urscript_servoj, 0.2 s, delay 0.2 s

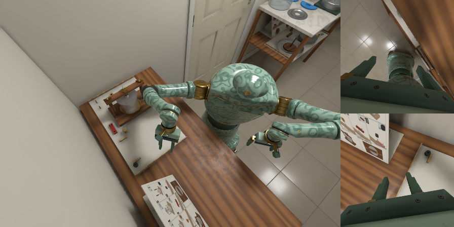R joints 136 64 -79 107 135 -123 86, 563 -337 174, 45 1 -90, 0 -100 -1, 47. L joints 159 39 -108 127 158 -97 109, 400 139 92, -1 1 -100, 1 -100 -1, 110. Torso joints 129. Base. Camera 817 -230 1004, -47 -15 -87, -26 97 -2
servoj([2.3668, 1.1235, -1.3854, 1.8712, 2.3599, -2.1461, 1.4971]) # right
rq_move(146) # right
servoj([2.7681, 0.6764, -1.8918, 2.2252, 2.7496, -1.6886, 1.9051]) # left
rq_move(0) # left
set_torso([0.129])
set_base([0.000, 0.000, 0.0000])

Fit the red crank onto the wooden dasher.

servoj([2.3598, 1.1547, -1.3753, 1.6650, 2.4936, -2.2770, 1.2363]) # right
servoj([2.7668, 0.6755, -1.8922, 2.2242, 2.7489, -1.6885, 1.9047]) # left
set_base([0.000, 0.000, 0.0007])
